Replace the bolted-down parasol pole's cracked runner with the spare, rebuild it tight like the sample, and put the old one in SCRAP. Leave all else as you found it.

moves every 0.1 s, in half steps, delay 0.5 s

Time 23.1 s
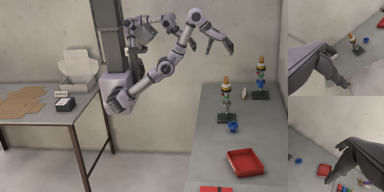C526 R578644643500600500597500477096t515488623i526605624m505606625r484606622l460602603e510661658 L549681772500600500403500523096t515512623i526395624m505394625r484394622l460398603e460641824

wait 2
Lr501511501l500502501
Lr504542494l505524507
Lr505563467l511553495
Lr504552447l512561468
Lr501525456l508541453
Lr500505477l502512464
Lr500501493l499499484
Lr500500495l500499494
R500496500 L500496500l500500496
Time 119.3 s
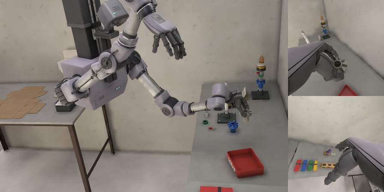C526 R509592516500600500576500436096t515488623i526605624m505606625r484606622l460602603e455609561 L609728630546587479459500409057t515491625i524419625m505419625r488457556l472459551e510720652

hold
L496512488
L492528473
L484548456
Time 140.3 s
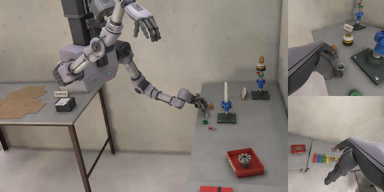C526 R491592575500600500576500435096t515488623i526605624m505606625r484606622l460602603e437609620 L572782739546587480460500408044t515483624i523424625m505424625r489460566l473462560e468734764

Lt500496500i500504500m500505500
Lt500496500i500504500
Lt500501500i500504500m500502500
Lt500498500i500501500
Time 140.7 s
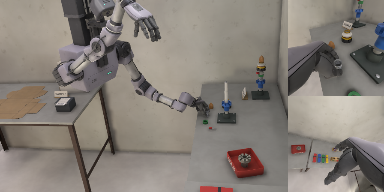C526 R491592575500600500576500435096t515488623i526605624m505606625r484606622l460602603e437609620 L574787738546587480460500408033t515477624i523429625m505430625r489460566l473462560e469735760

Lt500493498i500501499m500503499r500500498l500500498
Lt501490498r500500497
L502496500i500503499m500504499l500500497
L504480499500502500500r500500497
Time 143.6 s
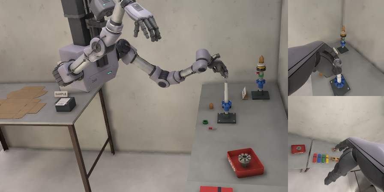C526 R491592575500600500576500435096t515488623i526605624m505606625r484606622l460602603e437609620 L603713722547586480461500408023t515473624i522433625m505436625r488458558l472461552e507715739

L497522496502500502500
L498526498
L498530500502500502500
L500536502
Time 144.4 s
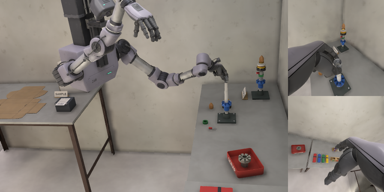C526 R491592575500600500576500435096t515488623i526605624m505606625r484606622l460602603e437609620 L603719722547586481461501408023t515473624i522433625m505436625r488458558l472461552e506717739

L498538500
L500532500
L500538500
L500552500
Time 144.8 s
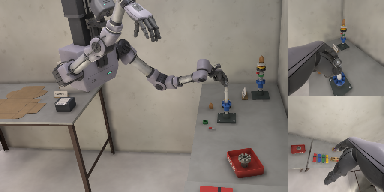C526 R491592575500600500576500435096t515488623i526605624m505606625r484606622l460602603e437609620 L603729722547586481461501408023t515473624i522433625m505436625r488458558l472461552e503719739

L500564500
L500566500
L500556498t501495499m500503499
L500540500t500498500i500501500m500501500
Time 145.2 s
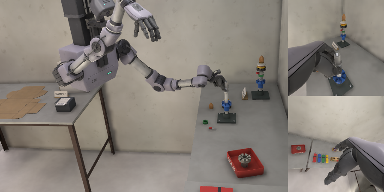C526 R491592575500600500576500435096t515488623i526605624m505606625r484606622l460602603e437609620 L603737722547586481461501408023t515473624i522433625m505436625r488458558l472461552e500722740

L500524500t500501500i500499500m500499500
hold
L500502500t500501500i500499500m500499500
L500500500i500499500m500499500
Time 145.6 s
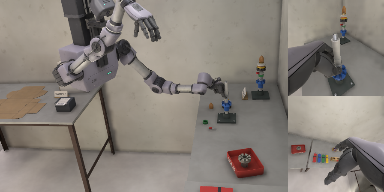C526 R491592575500600500576500435096t515488623i526605624m505606625r484606622l460602603e437609620 L603750722547586481461501408023t515473624i522433625m505436625r488458558l472461552e497724739

Lt500503500i500497500m500497500
Lt500506500i501494500m500492500r500501502l500501502
Lt500508500i501492500m500490500r500501505l500501504
Lr500501506l500501505
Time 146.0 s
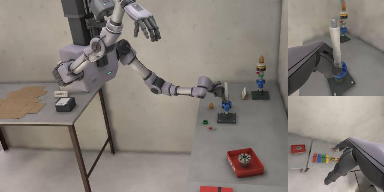C526 R491592575500600500576500435096t515488623i526605624m505606625r484606622l460602603e437609620 L603755722547586481461501408026t515475625i522432626m505434625r488458558l472461552e496725739

Lr500501505l500501505
Lt500501500r500500504
Lt500499500i500501500m500501500r500500502
L486492504500500502500t500503500i500498500m500497500
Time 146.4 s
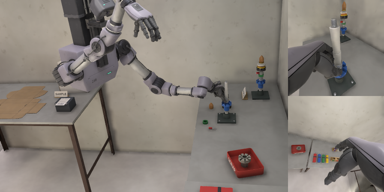C526 R491592575500600500576500435096t515488623i526605624m505606625r484606622l460602603e437609620 L603755722547586481461501408035t515478625i523428626m505429626r488459559l473461553e496725739

L469482511499502506500i500497500
L445490514499500510500r500500501
L427506513504496512500
L415532500503494510500
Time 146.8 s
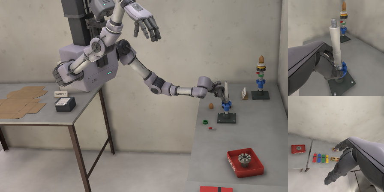C526 R491592575500600500576500435096t515488623i526605624m505606625r484606622l460602603e437609620 L603755722547586481461501408044t515483625i523423626m505424626r489460565l473463559e496725739

L418554490503494508500
L422570481503496508500
L434576475503498506500
L440578474
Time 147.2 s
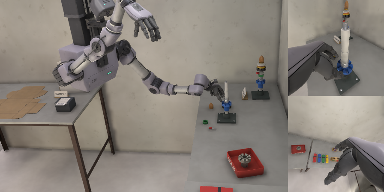C526 R491592575500600500576500435096t515488623i526605624m505606625r484606622l460602603e437609620 L595753724543589481461499408050t515485625i523421626m505421626r489460566l473463559e493727743

L442574478500502502500
L449560485498506500500
L460544492498506498500
L479522497500504498500
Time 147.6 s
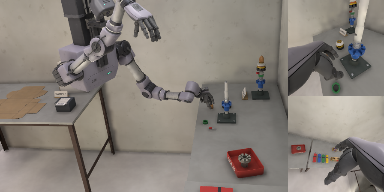C526 R491592575500600500576500435096t515488623i526605624m505606625r484606622l460602603e437609620 L579763722539591485464500407050t515486625i523421626m505421626r489460566l473463559e480734744

L492508499
L500500500
hold
hold
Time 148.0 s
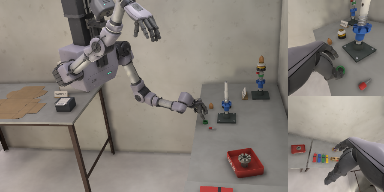C526 R491592575500600500576500435096t515488623i526605624m505606625r484606622l460602603e437609620 L566779717537591484462499408050t515486625i523421626m505421626r489460566l473463559e468738741

L506510497
L510522497t500498500i500501500m500501500
L510526497t500494500i500505500m500505500
L510524497
L508520497t500495500i499506500m500506500
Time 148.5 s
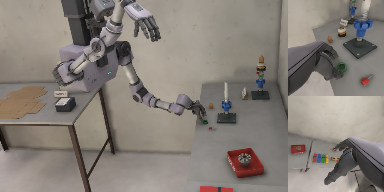C526 R491592575500600500576500435096t515488623i526605624m505606625r484606622l460602603e437609620 L564781717538591484461500408050t515486625i523421626m505421626r489460566l473463559e465739742

L508514497t500495500i499506500m500506500
L504508497t500495500i499506500m500506500
Lt500495500i499506500m500506500
Lt500495500i499506500m500505500
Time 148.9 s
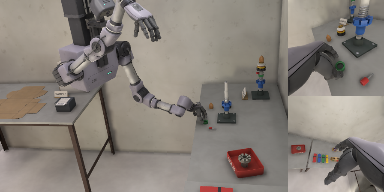C526 R491592575500600500576500435096t515488623i526605624m505606625r484606622l460602603e437609620 L565785716538591484461500408047t515484625i523422626m505422626r489460566l473463559e466739741

Lt500500499i500501500m500506500
Lt501495499i500503499m500501499r500500499
Lt501490498i500505499m500502499r500500497l500499498
Lt501489498l500500497
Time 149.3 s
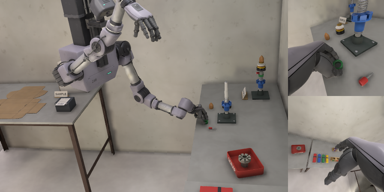C526 R491592575500600500576500435096t515488623i526605624m505606625r484606622l460602603e437609620 L567788716538591484461500408033t515478625i523430626m505429625r489460566l473463559e467738739

Lt501491498i500504499r500500497
L498500500500502500500t501493499r500500497l500500498
L500486500500506500500t500494499l500500498
L502464500500512502500r500500497l500499498
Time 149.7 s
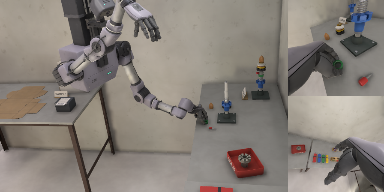C526 R491592575500600500576500435096t515488623i526605624m505606625r484606622l460602603e437609620 L567788716538591484461500408031t515478625i522432626m505433626r489460566l473463559e467738739

L510436497500514502500r500499498
L517414493500514500500t501493499
L521404489500514500500
L525398488500510500500
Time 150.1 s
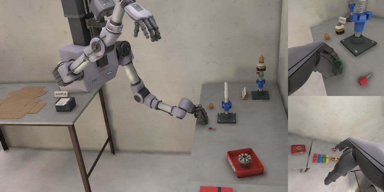C526 R491592575500600500576500435096t515488623i526605624m505606625r484606622l460602603e437609620 L567788716537591484460500408029t515476624i522431626m505432625r489460562l473462556e467738739

L527400488500506500500
L531398488500506500500
L533400491
L535400493
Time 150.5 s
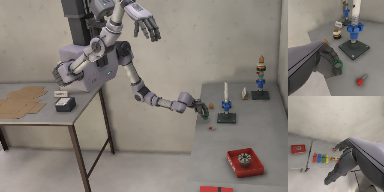C526 R491592575500600500576500435096t515488623i526605624m505606625r484606622l460602603e437609620 L568776715535592480452500412030t514476625i522432626m505432625r488459560l473461554e468738743

L538402495
L542402496500498500500
L547404501502496500500
L549408505502494502500
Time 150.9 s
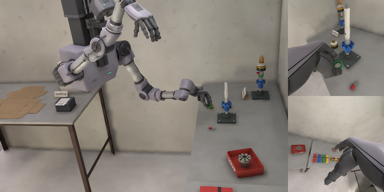C526 R491592575500600500576500435096t515488623i526605624m505606625r484606622l460602603e437609620 L574754712534591478447500415030t514476625i522432626m505432625r488459559l473461554e477735742

L555414514500490502500
L560422524500488500500
L561448534500486500500
L556478538500486500500
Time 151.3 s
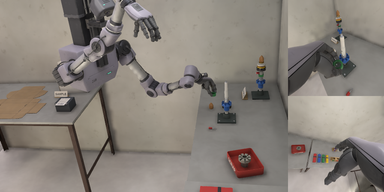C526 R491592575500600500576500435096t515488623i526605624m505606625r484606622l460602603e437609620 L582733711534592478447500415030t514476625i522432626m505432625r488459559l473461554e490728737

L542506536502488500500
L526522527502492500500t502492499m500503499
L512522512t502493499r500500499l500499499
L505510503500498498500m500502499
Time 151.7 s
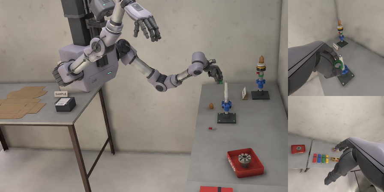C526 R491592575500600500576500435096t515488623i526605624m505606625r484606622l460602603e437609620 L594714714534592481452500412030t514476625i522432626m505432625r488459559l473461554e505717732

Lt500494499
L500500500r500500501
hold
L500508500500500498500
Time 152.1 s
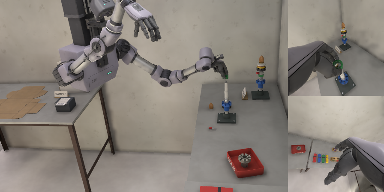C526 R491592575500600500576500435096t515488623i526605624m505606625r484606622l460602603e437609620 L603714721535592484460500408029t515476625i522432626m505432625r488459559l473461554e511711733

L498520500497500496500
L498526500
L498530500
L500536500
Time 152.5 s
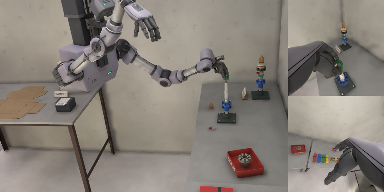C526 R491592575500600500576500435096t515488623i526605624m505606625r484606622l460602603e437609620 L604715722536592484461500408030t515476625i522432626m505432625r488459559l472461553e511711734

L500544500
L500554500
L500560498
L500550498
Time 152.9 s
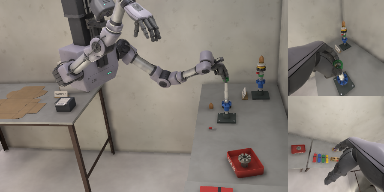C526 R491592575500600500576500435096t515488623i526605624m505606625r484606622l460602603e437609620 L603718722537591484461500408030t515476625i522432626m505432625r488459560l472461553e509713735

L500538500
L500534502
L500536500
L500542500
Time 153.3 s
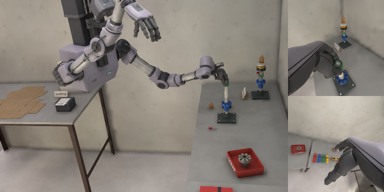C526 R491592575500600500576500435096t515488623i526605624m505606625r484606622l460602603e437609620 L604728722537591484461500408030t515476625i522432626m505432625r488459560l472461553e506716736

L500550500i500503499l500501501
L498542500t500498500i500501500m500501500
L498528500t500501500i500499500m500499500l500499500
L500514500l500499499
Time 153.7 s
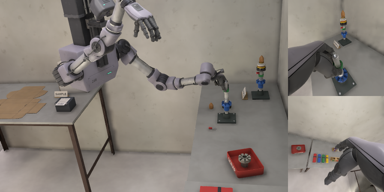C526 R491592575500600500576500435096t515488623i526605624m505606625r484606622l460602603e437609620 L604737722537591483461499408030t515476625i522432626m505432625r488459560l472461553e503719737

Lt500501500i500499500m500499500
Lt500501500i500499500m500499500
Lt500502500i500498500m500497500
Lt500505500i501494500m500494500r500500501l500501501
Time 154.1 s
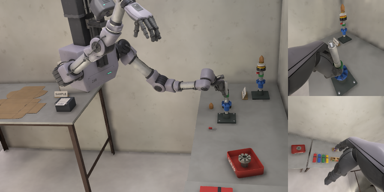C526 R491592575500600500576500435096t515488623i526605624m505606625r484606622l460602603e437609620 L603746722537591484461500408030t515477625i522431626m505432625r488459560l473461554e501721736

Lt500508500i501491500m500491500r500501504l500501504
Lr500501505
Ll500501504
Lm500498500r500500503l500501503
L498496500t501500500
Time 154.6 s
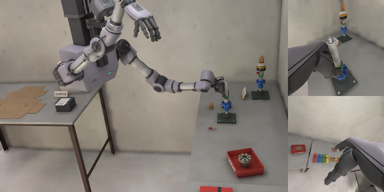C526 R491592575500600500576500435096t515488623i526605624m505606625r484606622l460602603e437609620 L603748722537591483461499408034t514479625i523429626m505430625r488459560l472460553e501721736

L486482504503496506500
L470474504506494511500
L449484497506490515500
L432506488507486517500t500497500i500503500m500502500
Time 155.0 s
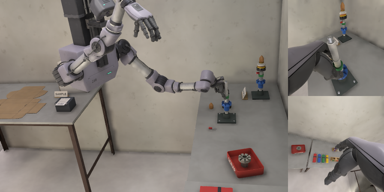C526 R491592575500600500576500435096t515488623i526605624m505606625r484606622l460602603e437609620 L603748722537591483461499408050t514486625i523421626m505421625r489460564l473462557e501721736

L424536477507486517500t500494500i499506500m500506500
L424558464504486516500t500491500i499509500m500509500
L429572456504486514500t500495500i499506500
L440576450504488514500t500495500i499506500m500505500
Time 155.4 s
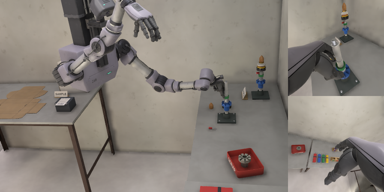C526 R491592575500600500576500435096t515488623i526605624m505606625r484606622l460602603e437609620 L600745722534593486463500407050t515486625i523421626m505421625r489460566l473462559e501721736

L452578444502490512500t500495500m500504500
L461578441501490510500t500495499i500504499m500502499r500500499
L469580438501492510500t500498500i500502500m500502500r500501500
L477574439501494508500t500499500
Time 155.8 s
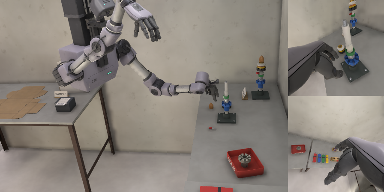C526 R491592575500600500576500435096t515488623i526605624m505606625r484606622l460602603e437609620 L585751718524597493472500404040t515481625i523426626m505426625r489460566l473462559e494726731

L487556451501498506500r500500501
L491538469501500504500
L496520486
L497506496
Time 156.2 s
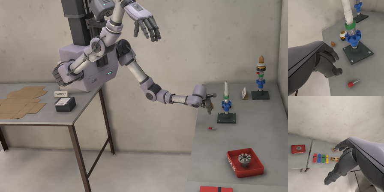C526 R491592575500600500576500435096t515488623i526605624m505606625r484606622l460602603e437609620 L573768707517599496480500402028t515475625i522432626m505432625r489460566l473462559e487728720

hold
hold
L506512499500502502500
L510524499
